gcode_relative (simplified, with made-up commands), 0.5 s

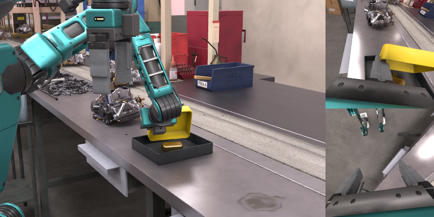R 343 54 308, 0 0 -100, 0 100 0, 94. L 268 525 89, -44 77 -46, 87 49 0, 2. Camera 609 -613 437, -25 94 -24, 97 25 -1

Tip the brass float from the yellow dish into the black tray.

T2 G91 G1 X-7.0 Y14.1 Z32.7 A-17.7 B-9.7 C1.8 S0.2
